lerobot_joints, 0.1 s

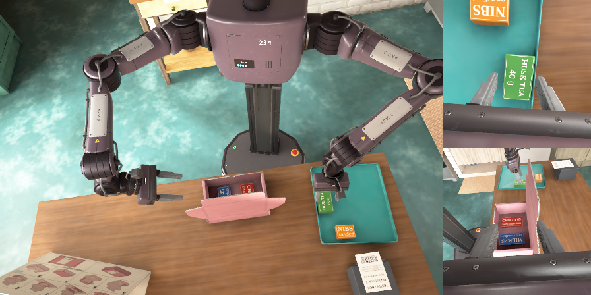R joints 99 46 -108 67 -71 68 13, 540 -191 301, -23 82 -53, 96 27 0, 59. L joints 91 63 -124 114 -50 -25 -37, 432 284 59, 26 3 -97, 15 -99 1, 59. Torso joints 850. Base. Camera 854 113 1207, -45 -19 -88, -16 98 -12
{"right_j1.pos": 99.4, "right_j2.pos": 46.1, "right_j3.pos": -107.9, "right_j4.pos": 66.8, "right_j5.pos": -71.0, "right_j6.pos": 67.7, "right_j7.pos": 12.8, "right_grip.pos": 54, "left_j1.pos": 90.5, "left_j2.pos": 63.1, "left_j3.pos": -123.5, "left_j4.pos": 114.0, "left_j5.pos": -49.6, "left_j6.pos": -24.9, "left_j7.pos": -37.0, "left_grip.pos": 53, "t1.pos": 850.4, "forward.pos": 0.0, "left.pos": 0.0, "turn_left.pos": 0.0}

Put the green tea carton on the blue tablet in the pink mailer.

{"right_j1.pos": 99.4, "right_j2.pos": 46.2, "right_j3.pos": -107.8, "right_j4.pos": 66.9, "right_j5.pos": -71.0, "right_j6.pos": 67.7, "right_j7.pos": 12.9, "right_grip.pos": 54, "left_j1.pos": 90.0, "left_j2.pos": 63.0, "left_j3.pos": -123.7, "left_j4.pos": 113.7, "left_j5.pos": -48.8, "left_j6.pos": -25.3, "left_j7.pos": -37.4, "left_grip.pos": 53, "t1.pos": 850.4, "forward.pos": -0.1, "left.pos": 0.2, "turn_left.pos": 0.0}
